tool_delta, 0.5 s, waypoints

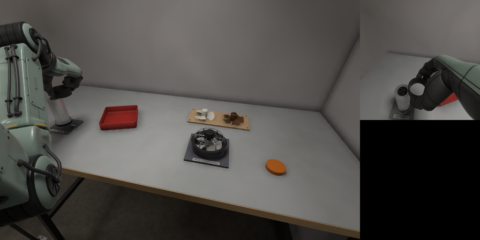R -435 269 625, -42 88 21, 44 -1 90, 53, tips 20 20 149, 30 91 150, 8 91 150, -13 52 67. Base. Camera 1312, 1 54 84, 100 -1 0

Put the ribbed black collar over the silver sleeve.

R503494502502501499485t501513498i499494500m500494499r500500500 B500500500
